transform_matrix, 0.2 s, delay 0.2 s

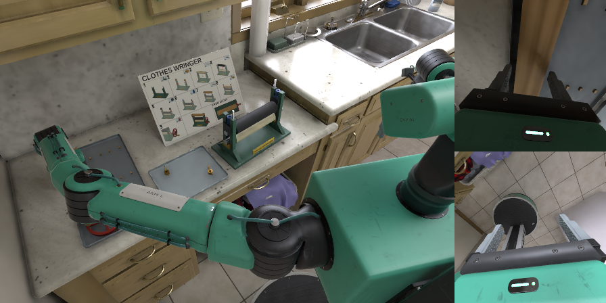R 363 -250 280, 0 0 -100, 0 -100 0, 110. L 571 788 40, 0 0 -100, 34 -94 0, 72. Base. Camera -145 378 856, 67 -13 -73, -20 -98 0
right matrix: 1.000 -0.001 -0.002 0.363 -0.001 -1.000 -0.002 -0.250 -0.002 0.002 -1.000 0.280; gripper: 0.110
left matrix: 0.940 0.341 -0.003 0.571 0.341 -0.940 -0.004 0.788 -0.004 0.003 -1.000 0.040; gripper: 0.072
base: 0.000 0.000 0.000

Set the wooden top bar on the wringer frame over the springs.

right matrix: 1.000 -0.001 -0.001 0.364 -0.001 -1.000 -0.001 -0.250 -0.001 0.001 -1.000 0.279
left matrix: 0.940 0.341 -0.001 0.572 0.341 -0.940 -0.002 0.788 -0.002 0.002 -1.000 0.035
